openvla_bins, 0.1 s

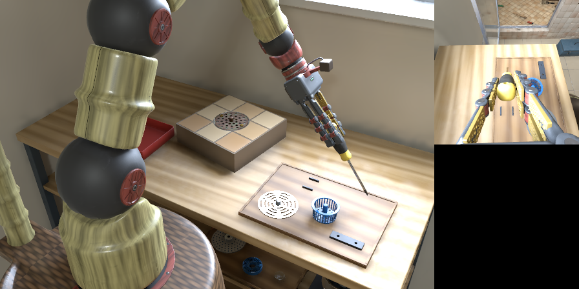R 295 -28 1152, 55 82 16, -53 49 -70, 31. Base. Camera 849, -3 -82 -57

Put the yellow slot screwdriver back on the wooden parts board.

128 135 133 129 130 128 42 128 128 128
